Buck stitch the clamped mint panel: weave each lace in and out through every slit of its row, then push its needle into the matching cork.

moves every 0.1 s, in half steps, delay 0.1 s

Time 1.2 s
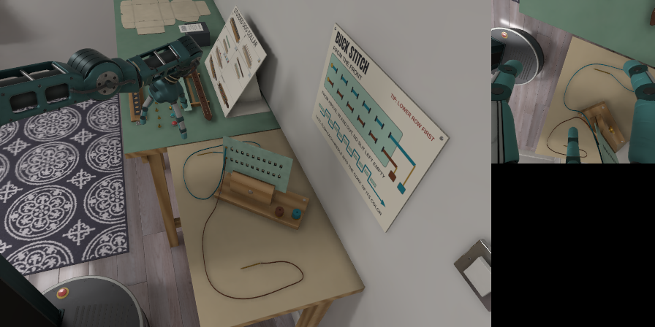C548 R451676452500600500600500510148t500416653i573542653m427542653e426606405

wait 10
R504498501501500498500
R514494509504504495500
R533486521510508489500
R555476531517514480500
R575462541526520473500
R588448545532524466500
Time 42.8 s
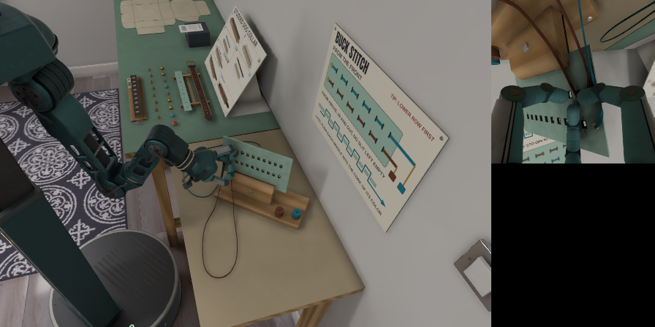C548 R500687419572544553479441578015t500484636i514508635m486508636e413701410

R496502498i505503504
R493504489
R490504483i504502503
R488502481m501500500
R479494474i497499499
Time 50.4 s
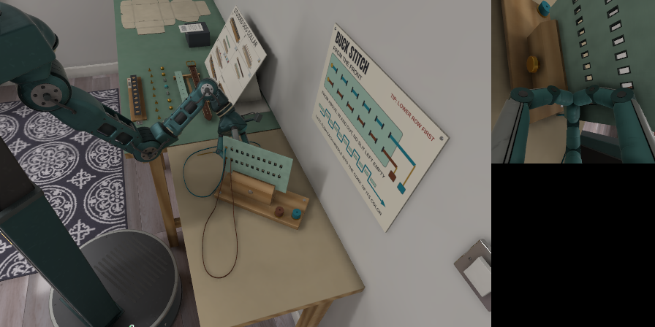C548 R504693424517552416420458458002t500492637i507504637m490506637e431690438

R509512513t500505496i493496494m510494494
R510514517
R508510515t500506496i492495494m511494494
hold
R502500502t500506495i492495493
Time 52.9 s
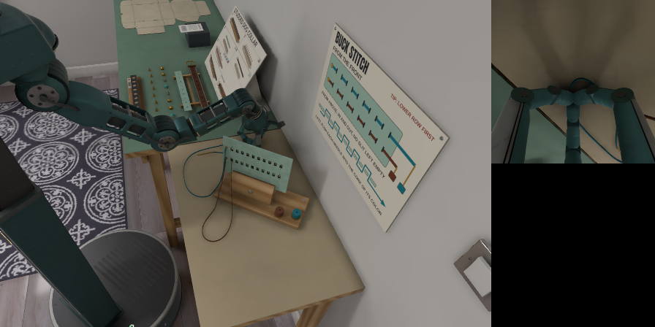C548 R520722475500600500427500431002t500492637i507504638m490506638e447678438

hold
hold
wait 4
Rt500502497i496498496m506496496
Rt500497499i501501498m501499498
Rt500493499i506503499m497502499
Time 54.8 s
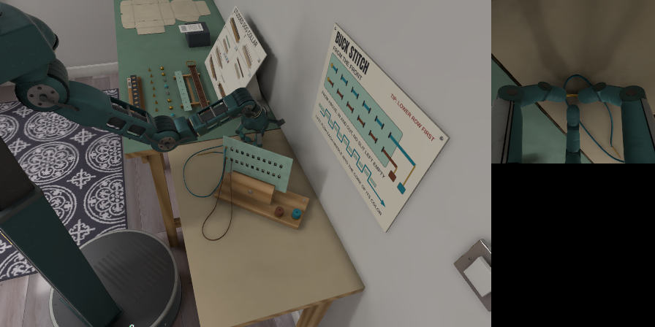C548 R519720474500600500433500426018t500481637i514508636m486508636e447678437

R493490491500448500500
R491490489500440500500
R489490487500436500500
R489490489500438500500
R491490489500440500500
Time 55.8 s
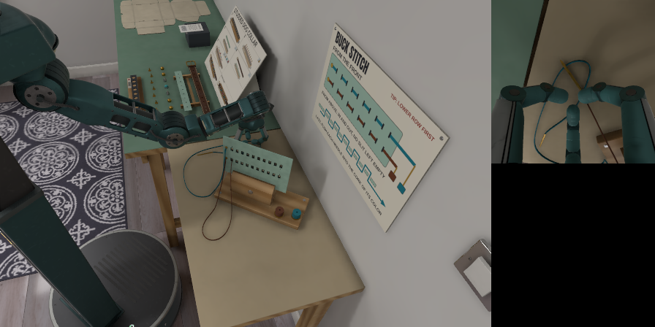C548 R515715470500600500519500402017t500484636i514508636m485508636e456670434

hold
hold
R506510505
R513520511
R514526516500502500500
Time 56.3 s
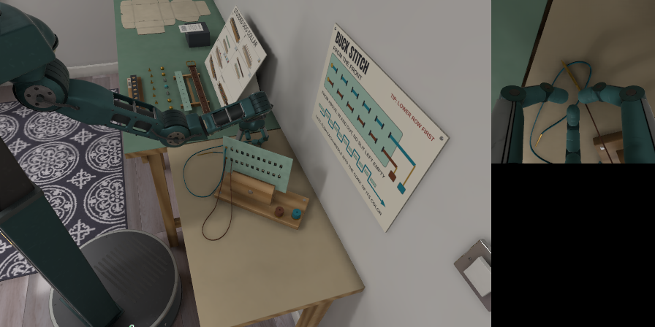C548 R516717470500600500523500403017t500484636i514508636m485508636e457669434

R511524513
R505522507
R502520500
R497512492
R495504487
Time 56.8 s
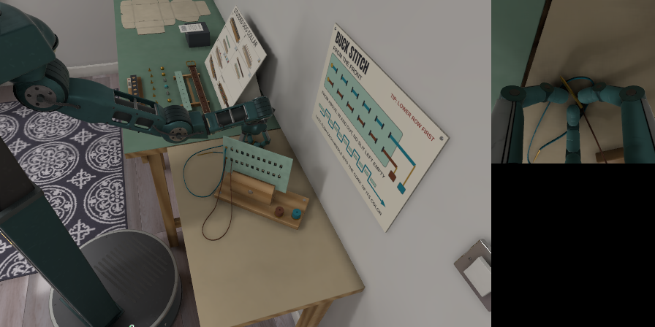C548 R518723472500600500522500402017t500484636i514508636m485508636e458666435

R495504487
R497506492
R498504496
hold
R500504498m500500501
Ri500500501
Rt500500501
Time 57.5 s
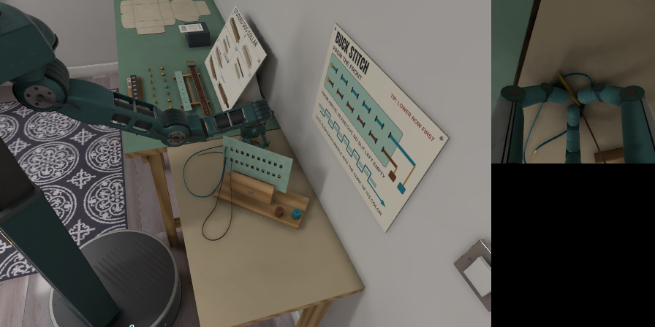C548 R517723470500600501522500402016t500484636i514508636m486508636e457668434

Rt500502501i498499501m502499501
Rt500505500i496498500m504498500
Ri496498500
Rt500505500i496497500m504498500
Rt500504500i496498500m504498500
Rt500504500i496498500m504498500
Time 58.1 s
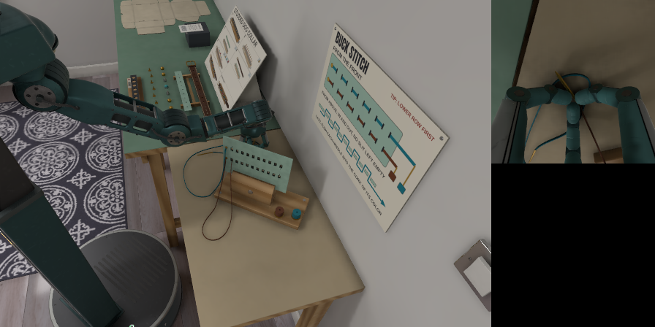C548 R517723470500600501522500402006t500489636i510506636m490506636e457668434

Rt500504500i501500500m504498500
Rt500505500m505497500
Rt500505500
Rt500506499m505497499
Rt500506499m506497499
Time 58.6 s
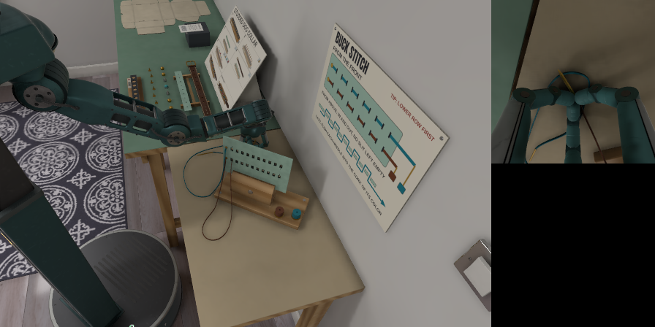C548 R517723469500600501522500402002t500493638i510506637m492504638e457668434

hold
Rm507496498
Rt500504497m504498497
Rt500508493i492496494m510494491
Rt500513489i486492489m516491485
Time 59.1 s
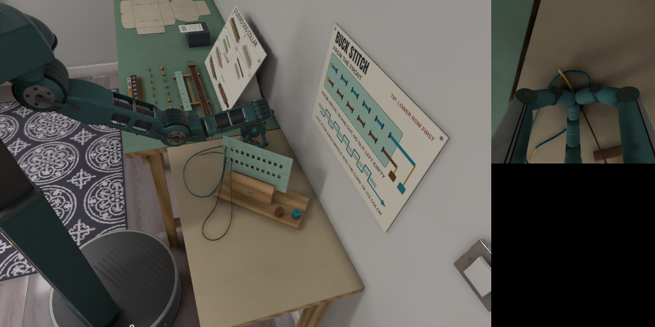C548 R517722470501600501522501402002t500494639i511506637m492504639e457668434

R498506500t500516487i483490485m520488481
R500490500m519489483
R500478500
R502472502498494498500
R502478502496484496500
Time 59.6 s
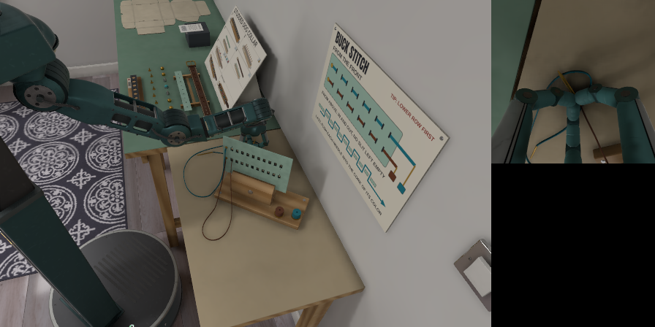C548 R517721469500600500522500402000t500496637i510506637m493504637e457668434

R508482503493472491500
R514486499489462487500
R523486496486454482500
R531484493484446480500
R535484490480444478500
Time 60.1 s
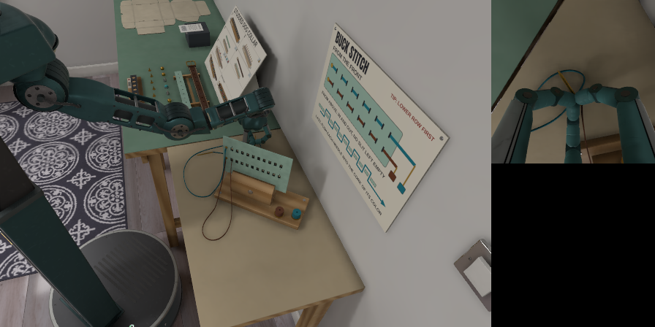C548 R520716469511599494548490413000t500496637i510506637m493504637e460663437

R538484486480444478500
R536484486478444480500
R536482486478442480500
R534484485476442481500
R532484483475442485500
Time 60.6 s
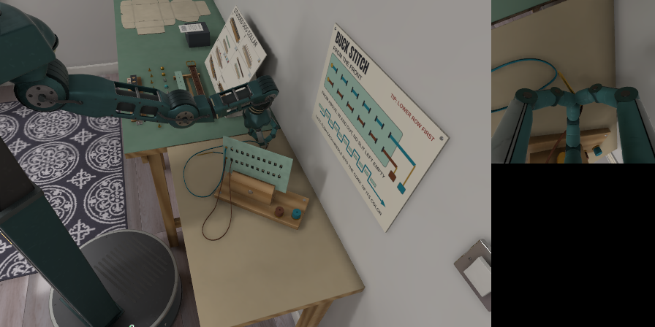C548 R531712465535593488580464452000t500496637i510506637m493504637e463656441

R528482485475442489500
R524484486473442491500
R522484486471442493500
R518486486470444497500
R512486485470444501500
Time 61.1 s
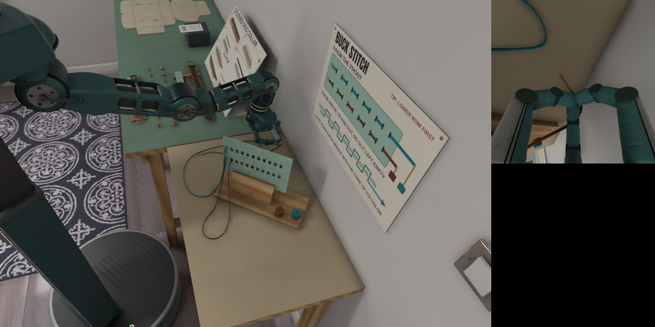C548 R538707461550586491586451509000t500496637i510506637m493504637e463652444

R508488485469444505500
R504490482467446507500
R500490482465446510500
R496492479464448514500
R492492477464450516500
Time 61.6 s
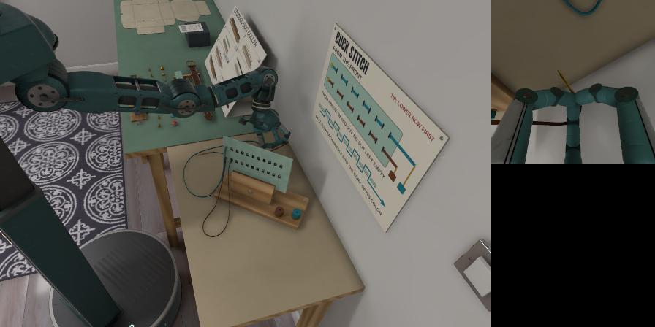C548 R540704457550586492569465563000t500496637i510506637m493504637e463650446

R487494474462452518500
R483494472461454522500
R481492472459456524500
R475492469459458526500
R469492469457462530500
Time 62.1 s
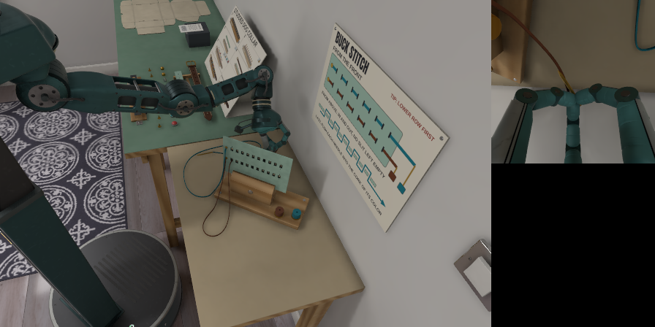C548 R537702449539590481537503593000t500496637i510506637m493504637e461653448

R465490466456466532500
R459490466456468534500
R453492467456470536500
R445494468456472536500
R439496469458476534500
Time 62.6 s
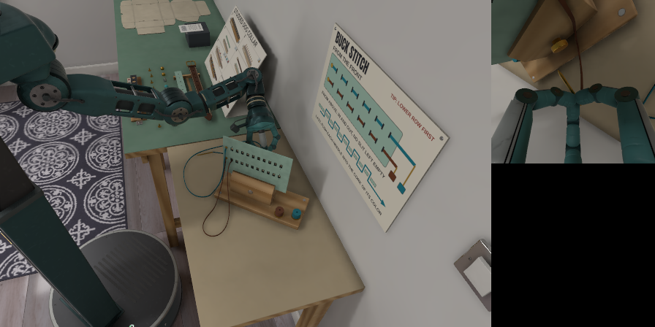C548 R527699439522587456499545589000t500496637i510506637m493504637e455662449

R434500473465480530500
R438504479471484527500
R449506485478490520500
R465506488487494513500
R481504494
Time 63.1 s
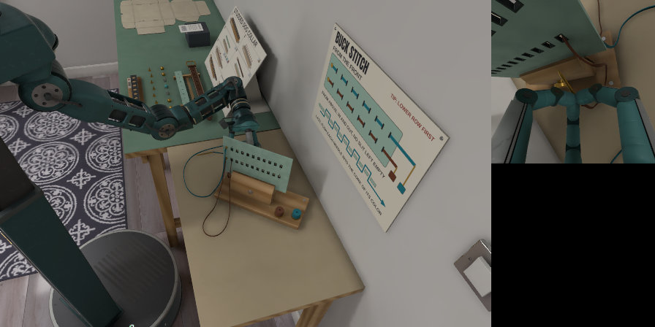C548 R511699432511575435470565570000t500496637i510506637m493504637e444676448

hold
hold
hold
hold
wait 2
R503494492496500496500
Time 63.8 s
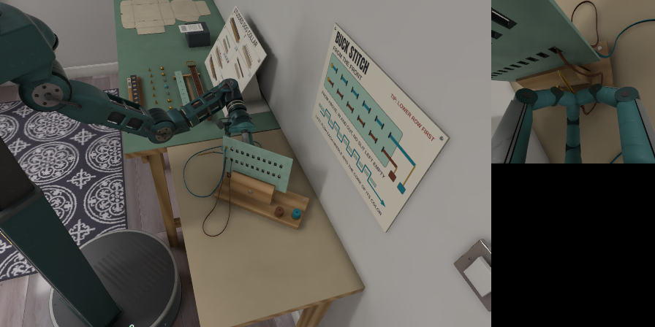C548 R508700432510574433467566568000t500496637i510506637m493504637e442679447

R504486484495502491500
R502486482
R499488486498502496500
R499490488
R497488490
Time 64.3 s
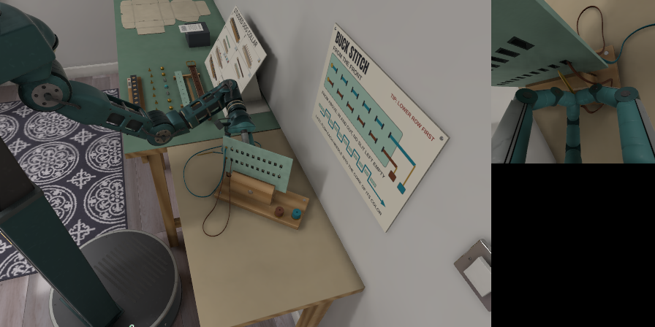C548 R509697428512571431472569567000t500496637i510506637m493504637e441680446

R495488487498500500500
R495490487
R496490485496500502500
R496490485494500503500
R495492487494500503500
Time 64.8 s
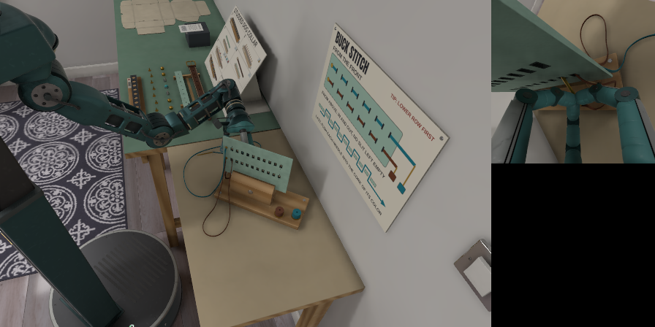C548 R508694425512570429471570565000t500496637i510506637m493504637e441681444

R497496490494500503500
R499500494490500503500
R498502496485500504500
R498502496485500504500
R500502496490500503500
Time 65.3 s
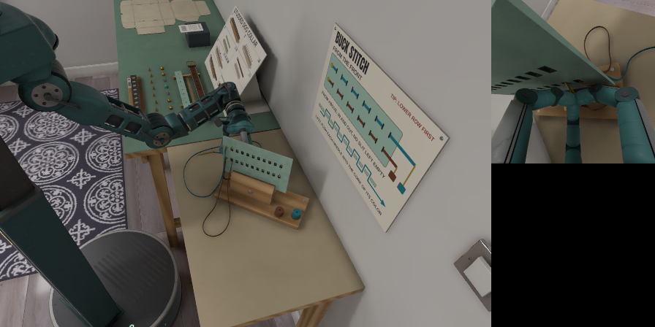C548 R507693424509563423468575558000t500496637i510506637m493504637e440681444

hold
R498502496
hold
hold
hold
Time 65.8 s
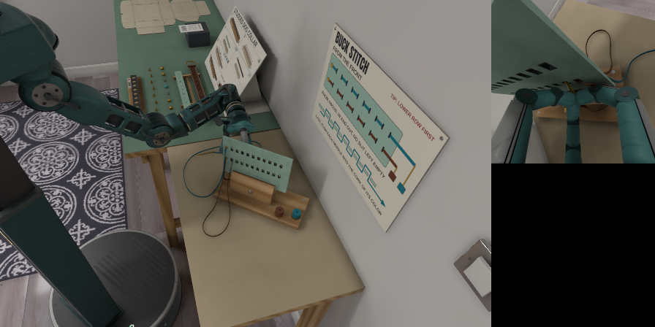C548 R507693423509561421468577555000t500496637i510506637m493504637e440681445

hold
hold
hold
Rt500513490i485491487m517490486
Rt500510493i489494491m513493490
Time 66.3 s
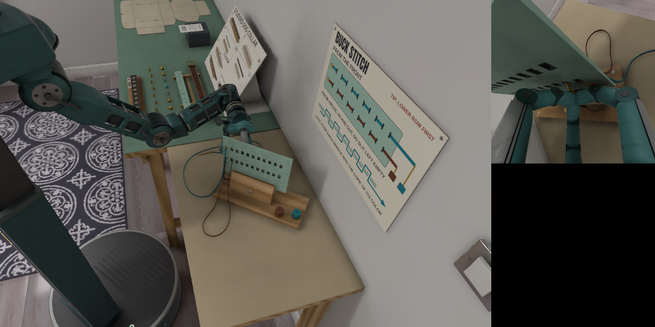C548 R507693423509561421468577555000t500496637i510506637m493504637e440681445

R500506496t500508494i491495493m510494492
R500510496t500507496i493496495m509495494
R502514500500500502500t500506496i495497496m507496495
R502520504t500505497i496498497m506496496
R503524506m505497497
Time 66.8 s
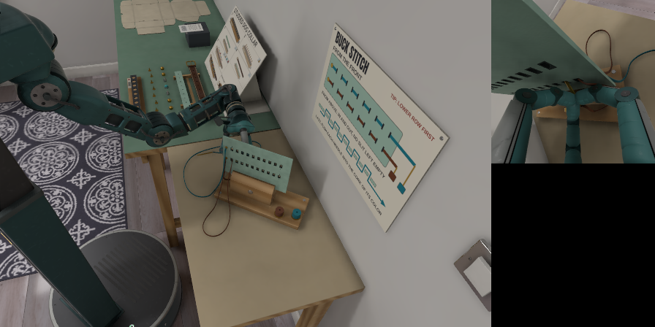C548 R507693424509560421468577555000t500495637i510506637m493504637e441681445

R503526508t500505498i497498498
R503526508t500505498
R501524508i498499499m504498498
hold
Rt500505497
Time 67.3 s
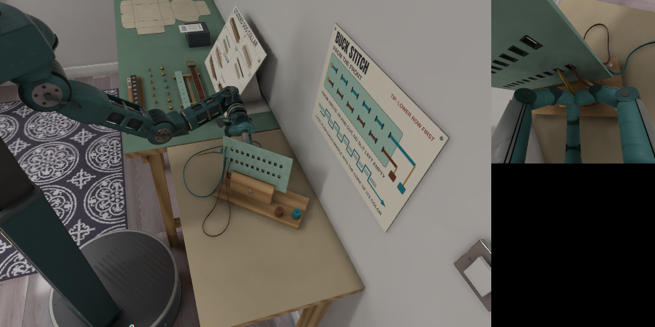C548 R508697426508560421468577555000t500494638i510506636m493504638e442679447

Rt500504497
hold
hold
hold
hold
hold
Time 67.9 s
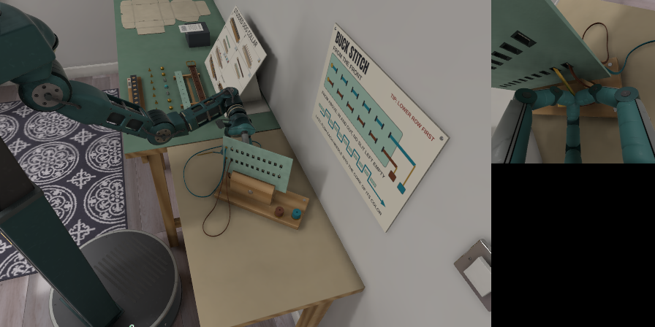C548 R508698426508560421467577555000t500494638i510506636m493504638e441679446

hold
hold
hold
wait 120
R500490500502500500500
R502478500506500501500t500505496i498499498m505497496
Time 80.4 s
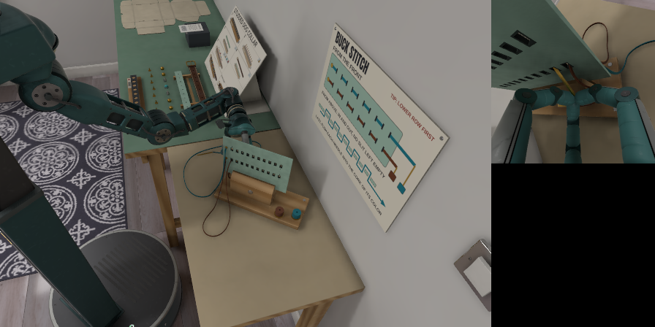C548 R508698426508561421467577555000t500494638i510506636m493504638e441679446

R500472498508502501500m506497496
R499472494508502503500i497498498
R497478492506502503500
R497482492
R497486494504500500500
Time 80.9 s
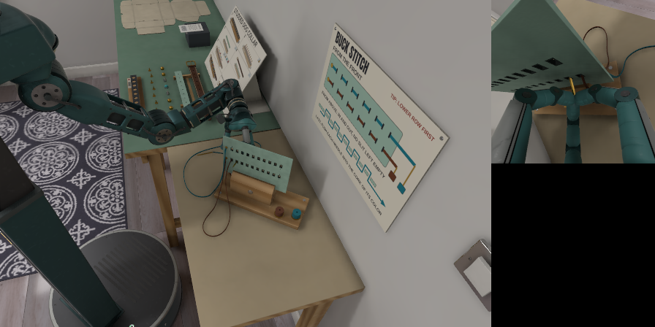C548 R508691425506565425467573560000t500495638i509505636m493504638e442679446

R497490494504500500500
R497490494
R496490496502502502500
R498490496
R498490496502500500500
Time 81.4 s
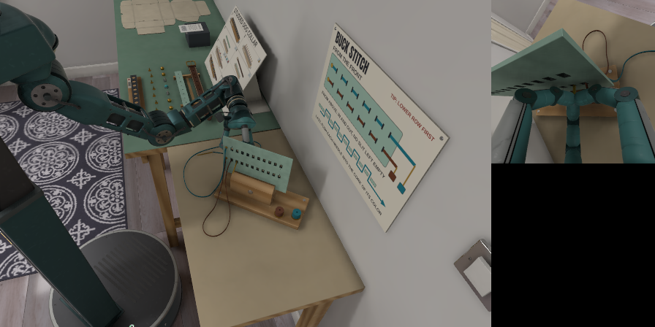C548 R507688424505568426467571562000t500495638i509505636m493504638e442679445

R498490496
R496490496
hold
hold
R500498500
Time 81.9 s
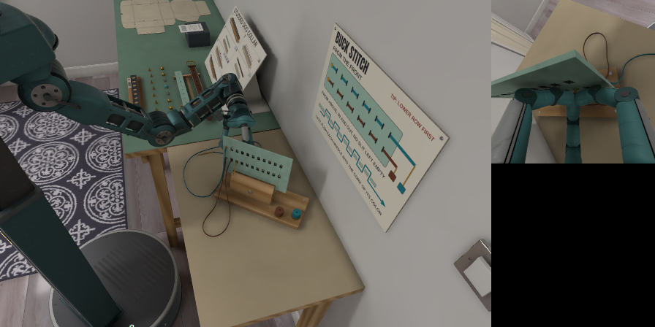C548 R506686423506568427467570563000t500495638i509505636m493504638e442679445

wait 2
Rt500506496m507496495
Rm506497496
Rt500504497i498499499m505497497
Rt500498498i501501500m500500498
Rt500491499i504502500m495503498
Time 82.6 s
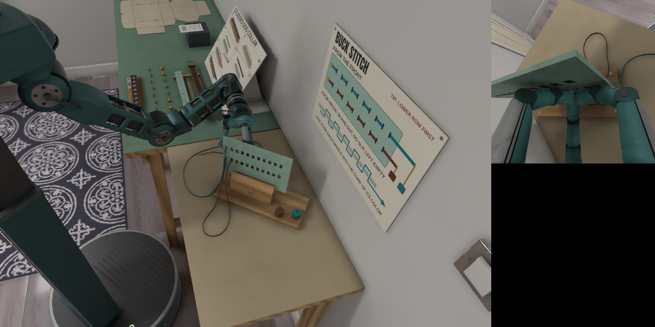C548 R506686423506568427467570563000t500495638i509505636m493504638e443679445

Rt500490499i505503500m493504499
hold
Rt500494500
Rt500495500
Rt500496501
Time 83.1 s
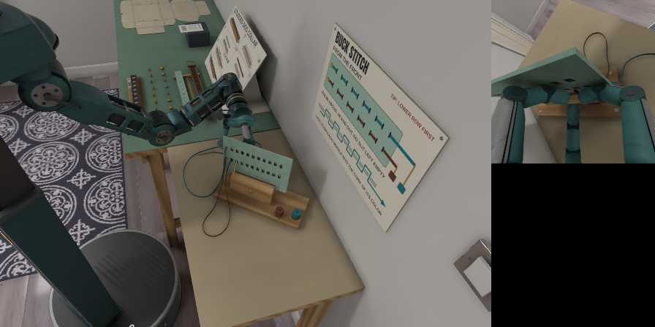C548 R506686423506568427467570563015t500485636i514508636m486508637e443679445

Rt500496502
hold
R502500500
R505502507t500496502
R506504515t500497502
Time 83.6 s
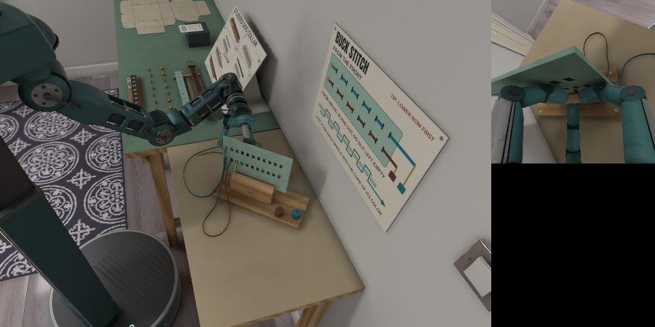C548 R507686423506568427466571562017t500483636i515508636m486508637e443679445

R508502523t500501500
R507492529t500503499
R509482533502502498500
R520472524509504495500
R540466504519506490500
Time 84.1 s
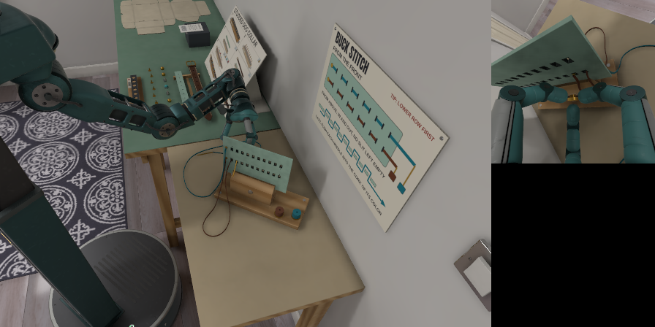C548 R509685429505568427467570563017t500483637i515508636m486508637e445674449

R562458482530510481500
R578448470539514476500
R584444463545516471500
R585444457550518467500
R579448452552520465500
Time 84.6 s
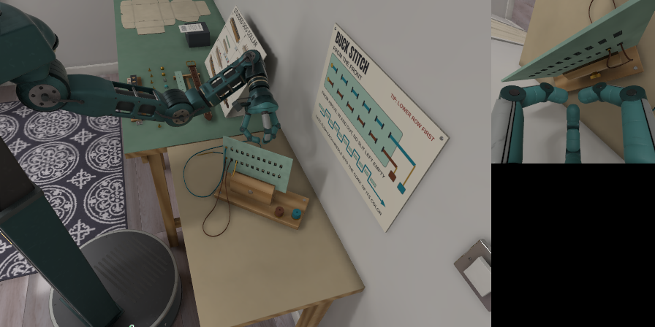C548 R525674426512585448486553583017t500483636i515508636m486508637e460658446

R574452450552520467500
R568462449552520467500
R562472450552522469500
R553480453554524469500
R545488456553524471500
